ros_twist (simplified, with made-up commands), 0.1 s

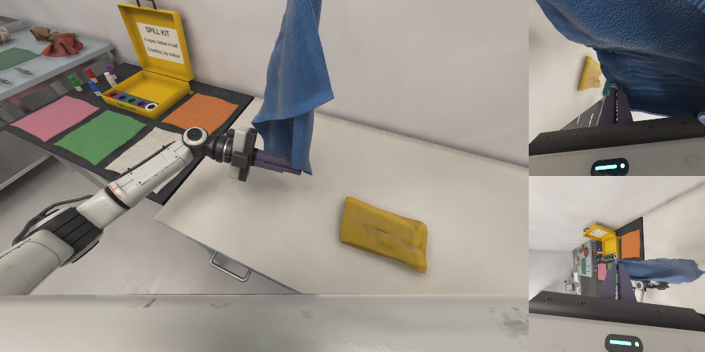R 506 -70 1371, 61 52 -60, -40 -45 -80, 5. L 437 -84 973, -19 -97 -16, 39 -22 90, 3. Base. Head 0 54. Camera 143 0 1350, 58 0 -81, 0 -100 0

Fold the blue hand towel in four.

right_twist: {linear: {x: 0.013, y: 0.001, z: -0.009}, angular: {x: 0.00, y: 0.00, z: 0.00}}
right_gripper: {position: 0.000}
left_twist: {linear: {x: -0.009, y: 0.004, z: 0.006}, angular: {x: -0.01, y: -0.48, z: -0.11}}
left_gripper: {position: 0.000}
cmd_vel: {linear: {x: 0.000, y: 0.000}, angular: {z: 0.00}}
head: {pan: 0.00, tilt: 0.00}
